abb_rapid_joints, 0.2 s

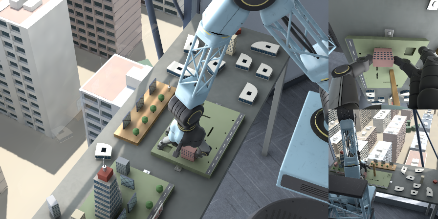R joints -20 33 2 133 -42 22 66, 494 106 66, 3 -24 -97, 100 -6 5, 45, tips 0 -36 175, 30 95 177, 0 33 178, -30 95 177. Torso joints 499. Base. Camera 98 1195 1466, 28 -63 -72, -91 -41 0
MoveAbsJ [-20.4,33.4,1.9,133.2,-41.6,22.4,65.6], vmax, fine, tool0;
g_MoveTo 45.1;
Set_thumb [0.0,-35.9,175.3];
Set_index [30.3,94.7,176.5];
Set_middle [0.0,32.5,177.5];
Set_ring [-30.3,94.7,176.5];
Set_torso [499.1];
Set_base [0.0,0.0,0.0];

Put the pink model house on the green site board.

MoveAbsJ [-20.8,33.8,1.5,133.1,-41.9,22.0,66.1], vmax, fine, tool0;
g_MoveTo 30.7;
Set_thumb [0.0,-28.8,173.7];
Set_index [30.3,94.3,176.7];
Set_middle [0.0,20.9,174.8];
Set_ring [-30.3,94.3,176.7];
Set_base [-0.1,0.0,0.0];
